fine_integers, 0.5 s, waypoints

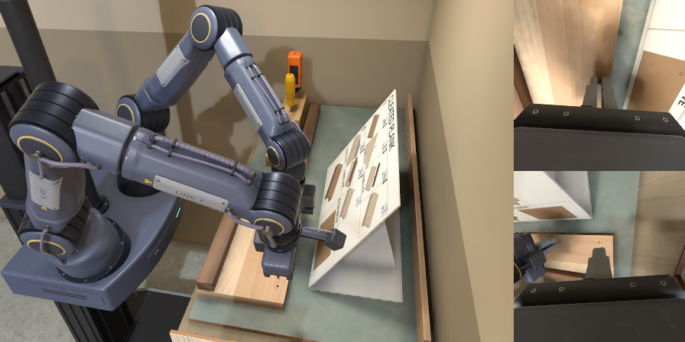R 516 -192 166, 1 31 -95, 0 -95 -31, 0. L 485 4 59, 0 0 -100, 100 0 0, 6. Base. Camera 617 -713 798, -21 76 -61, 97 23 -6
51553,-19181,16621,-28248,-54,-107,0,48534,370,5867,-22228,-22144,-25,628,0,0,0

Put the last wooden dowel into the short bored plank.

51614,-19214,16597,-28254,40,-131,118,48556,412,5266,-22296,-22144,77,1720,6,-7,-5
